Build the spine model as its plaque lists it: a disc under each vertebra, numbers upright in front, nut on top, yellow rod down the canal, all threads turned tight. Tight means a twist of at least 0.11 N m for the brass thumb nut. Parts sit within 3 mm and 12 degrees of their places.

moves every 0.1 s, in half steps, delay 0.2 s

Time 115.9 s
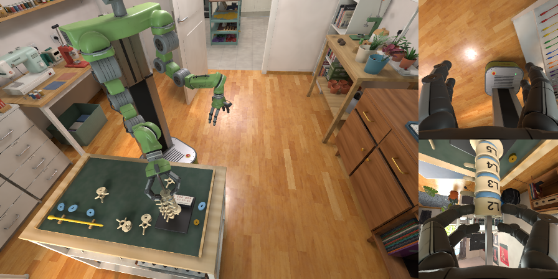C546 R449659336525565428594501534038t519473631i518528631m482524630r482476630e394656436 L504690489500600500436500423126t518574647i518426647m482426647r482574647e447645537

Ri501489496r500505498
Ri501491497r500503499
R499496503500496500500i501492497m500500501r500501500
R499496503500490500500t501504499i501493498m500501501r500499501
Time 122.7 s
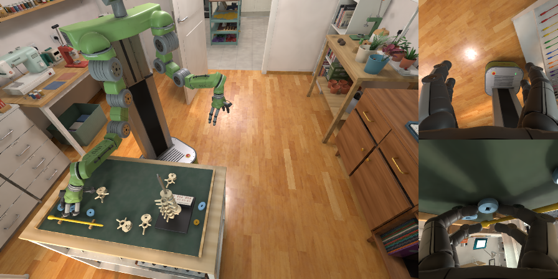C546 R315708348448577462558500419029t518477630i518522629m482517629r482483629e362669447 L504690489500600500436500423126t518574647i518426647m482426647r482574647e447645537

Rt501503500m500498500r500502500
Rt501504499i500494499
hold
R500500504
R501486504
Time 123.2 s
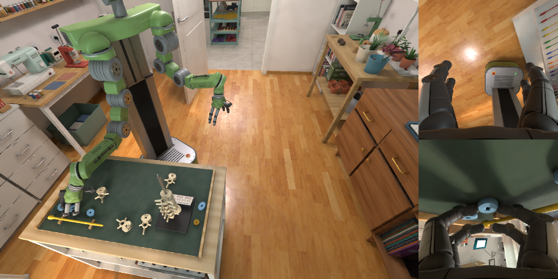C546 R315708348448577462558500419027t519478630i518522630m482514629r482485629e362669447 L504690489500600500436500423126t518574647i518426647m482426647r482574647e447645537

R503468501500496500500
R517450494500484500500t499502499i500495498m500501500r500499500
R532444490500472500500i500496499
R551434483500458500500
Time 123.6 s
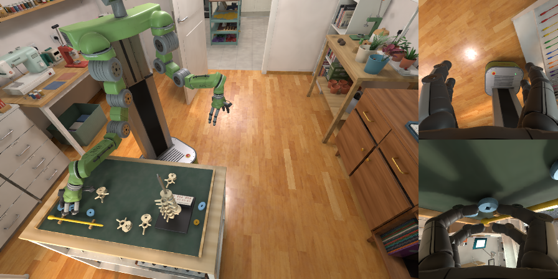C546 R316703348449577461561500421027t519478630i518521630m482514629r482486629e362669447 L504690488500600500436500423126t518574647i518426647m482426647r482574647e447645537

R564428478500448500500
R574424476499444498500
R578428479499442498500
R579426478500442500500i500495498
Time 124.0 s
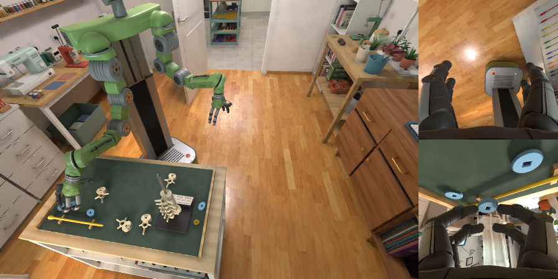C546 R329689343464577447583501445027t518478630i518522631m482515629r482485629e363667448 L504690489500600500436500423126t518574647i518426647m482426647r482574647e447645537

R580426480500444500500t501503499i500494498m500499500r500501500
R583424483501444497500t501505499i500492498m500497500r500503500
R586422484501444497500
R587422486499444498500
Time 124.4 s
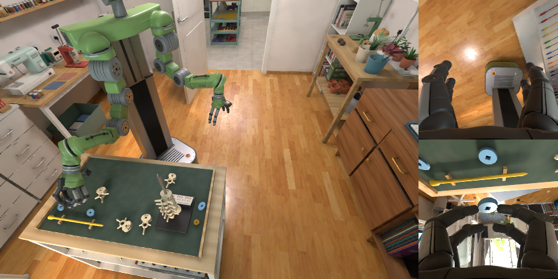C546 R347673338489577437599501484027t518478630i518521631m482515629r482485629e363662443 L504690489500600500436500423126t518574647i518426647m482426647r482574647e447645537

R587422488499444498500
R590422489502446499500i501494497m500501500r500499500
R591422491502448499500t499504499i501495498r500498501
R593422492501448497500t499503499i501496498m500503501r500497501
